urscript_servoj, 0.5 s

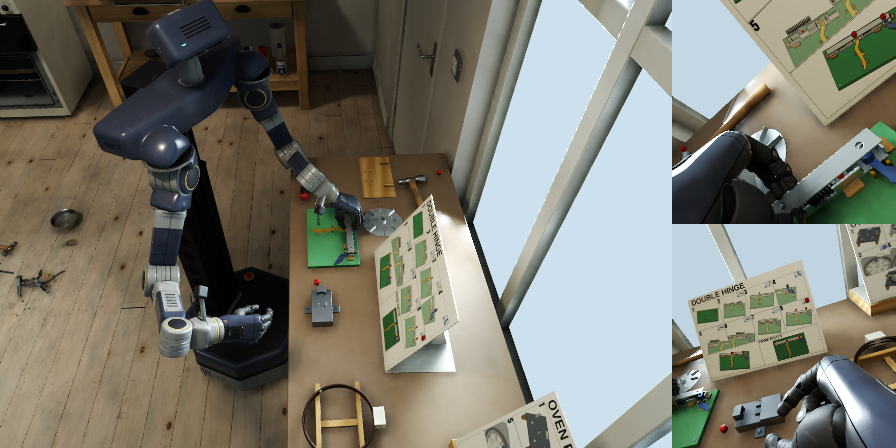R joints 86 36 -40 84 90 -103 -6, 386 -369 1040, -7 82 -57, 100 8 0, 9, tips 15 30 124, 15 64 125, 6 43 74, -10 41 66, -21 40 59. L joints 35 19 -76 106 -16 -93 61, 446 103 901, 2 3 -100, -93 -36 -3, 15, tips 15 -31 125, 24 -62 125, 6 -60 125, -10 -43 56, -22 -42 51. Torso joints 652. Base. Camera 807 -908 2077, -25 63 -74, 93 37 0
servoj([1.5040, 0.6365, -0.7064, 1.4618, 1.5733, -1.8035, -0.0991]) # right
rq_move(231) # right
set_thumb([0.015, 0.030, 0.124]) # right
set_index([0.015, 0.064, 0.125]) # right
set_middle([0.006, 0.043, 0.074]) # right
set_ring([-0.010, 0.041, 0.066]) # right
set_little([-0.021, 0.040, 0.059]) # right
servoj([0.6084, 0.3391, -1.3339, 1.8483, -0.2818, -1.6275, 1.0694]) # left
rq_move(215) # left
set_thumb([0.015, -0.031, 0.125]) # left
set_index([0.024, -0.062, 0.125]) # left
set_middle([0.006, -0.060, 0.125]) # left
set_ring([-0.010, -0.043, 0.056]) # left
set_little([-0.022, -0.042, 0.051]) # left
set_torso([0.652])
set_base([0.000, 0.000, 0.0000])

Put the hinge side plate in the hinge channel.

servoj([1.5045, 0.6355, -0.7066, 1.4611, 1.5727, -1.8034, -0.1008]) # right
set_thumb([0.015, 0.029, 0.124]) # right
set_middle([0.006, 0.044, 0.075]) # right
set_little([-0.022, 0.040, 0.059]) # right
servoj([0.6138, 0.3564, -1.3399, 1.8305, -0.2458, -1.6226, 1.0724]) # left
rq_move(254) # left
set_thumb([0.016, -0.046, 0.120]) # left
set_index([0.023, -0.056, 0.124]) # left
set_middle([0.006, -0.051, 0.121]) # left
set_little([-0.021, -0.042, 0.051]) # left
set_base([0.000, 0.000, -0.0003])
